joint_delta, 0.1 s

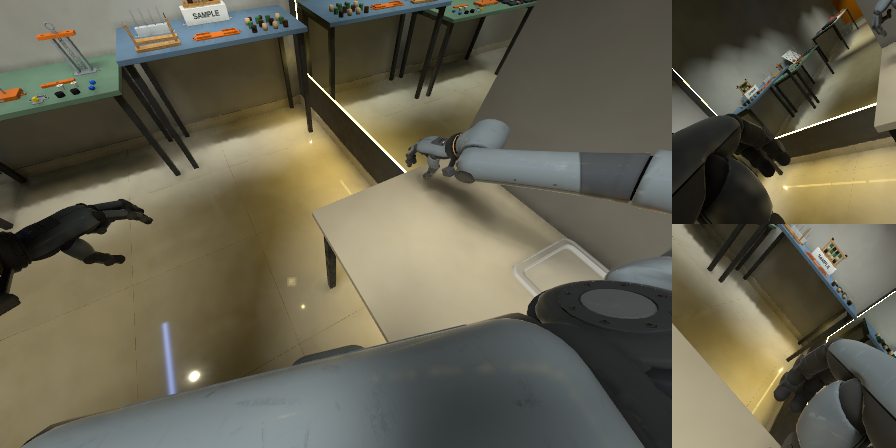R joints 43 92 -69 109 58 -19 24, 598 -378 166, 18 -7 -98, 89 43 13, 44, tips 17 16 124, 26 77 125, 6 77 125, -13 40 66. L joints -48 76 39 131 110 -36 -32, 441 352 254, 27 -23 -93, -75 55 -35, 74, tips 17 -1 123, 28 -92 124, 6 -92 125, -13 -40 66. Torso joints 677. Base. Camera 121 -14 660, 55 -11 -83, -20 -98 0

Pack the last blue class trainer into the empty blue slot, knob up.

R497504502504495502505501t500499500i500500500m500500500r500500500 L496495505504499498499499t500500500i500500500m500500500r500500500 B459500501
